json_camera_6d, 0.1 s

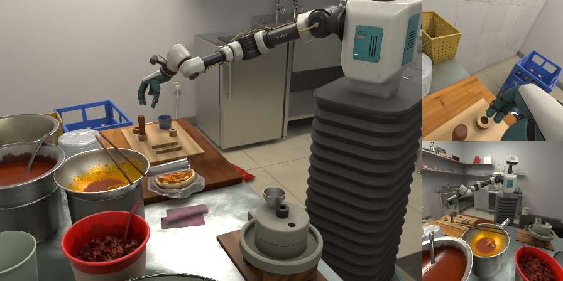R -241 -145 1640, -18 96 20, -76 -27 60, 42, tips 15 18 124, 24 75 125, 6 75 126, -10 40 66, -22 39 60. Base. Camera 719, -1 -91 -41
{"arm": {"position": [-0.241, -0.145, 1.640], "rotation": [-0.627, 0.040, -0.778, -0.757, -0.266, 0.597], "gripper": 0.042, "thumb": [0.015, 0.018, 0.124], "index": [0.024, 0.075, 0.125], "middle": [0.006, 0.075, 0.126], "ring": [-0.010, 0.040, 0.066], "little": [-0.022, 0.039, 0.060]}, "base": [0.000, 0.000, 0.000]}

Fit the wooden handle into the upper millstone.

{"arm": {"position": [-0.243, -0.140, 1.640], "rotation": [-0.627, 0.040, -0.778, -0.757, -0.265, 0.597], "gripper": 0.042, "thumb": [0.015, 0.020, 0.124], "index": [0.024, 0.074, 0.125], "middle": [0.006, 0.074, 0.125], "ring": [-0.010, 0.040, 0.066], "little": [-0.021, 0.040, 0.059]}, "base": [0.000, 0.000, 0.000]}
